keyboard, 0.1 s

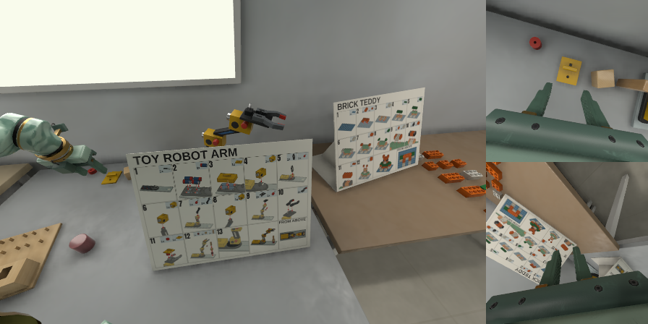R 515 270 129, -20 72 67, -43 55 -72, 22. L -517 399 393, -6 94 33, 99 1 16, 53. Base. Head 18 42. Camera 485, 0 67 74, 100 0 0

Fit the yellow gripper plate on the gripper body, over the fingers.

L> z11
